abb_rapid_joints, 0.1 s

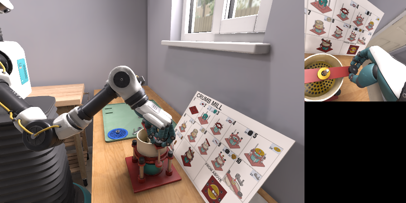R joints 44 33 87 13 -94 24, 568 -493 188, 0 1 -100, 83 -55 0, 20, tips 15 30 124, 25 65 125, 6 64 125, -10 40 60, -21 40 54. Torso joints 308. Base. Camera 405 -899 490, 30 88 -36, 95 -32 1
MoveAbsJ [44.2,32.9,86.6,13.3,-94.4,24.5], vmax, fine, tool0;
g_MoveTo 19.5;
Set_thumb [14.7,30.1,123.9];
Set_index [24.5,65.1,125.4];
Set_middle [6.2,64.2,124.5];
Set_ring [-9.6,40.2,60.4];
Set_little [-20.6,39.9,54.1];
Set_torso [308.3];
Set_base [0.0,0.0,0.0];

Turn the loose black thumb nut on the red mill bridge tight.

MoveAbsJ [49.8,24.0,77.8,-10.4,-100.2,43.3], vmax, fine, tool0;
g_MoveTo 5.2;
Set_thumb [16.7,40.1,120.8];
Set_index [22.5,58.1,123.4];
Set_middle [6.2,60.2,123.5];
Set_ring [-9.5,41.2,57.4];
Set_little [-20.5,39.9,52.5];
